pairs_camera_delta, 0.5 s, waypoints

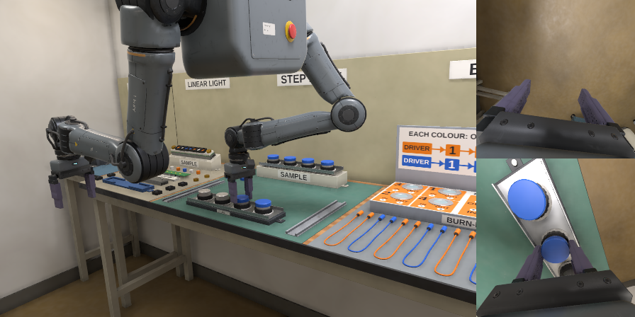R 11 131 1265, 6 98 21, -83 17 -54, 51. L -480 118 1104, 6 98 21, -58 21 -79, 94. Base. Camera 450, -6 -98 -21

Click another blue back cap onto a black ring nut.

R: position x=+0 y=+2 z=+0 grip=+17 | L: position x=-1 y=-1 z=-1
